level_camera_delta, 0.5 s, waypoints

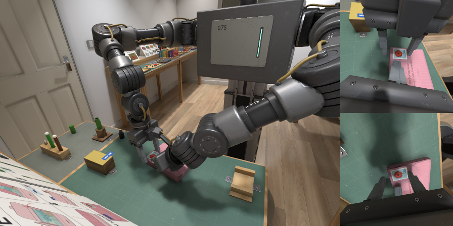R -105 422 492, 13 99 -6, 63 -4 78, 60. L -73 425 460, -48 66 57, 76 0 65, 0. Camera 1265, -4 46 89, 100 8 0

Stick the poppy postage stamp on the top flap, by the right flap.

R502508503500500500500 L501510499499500498500
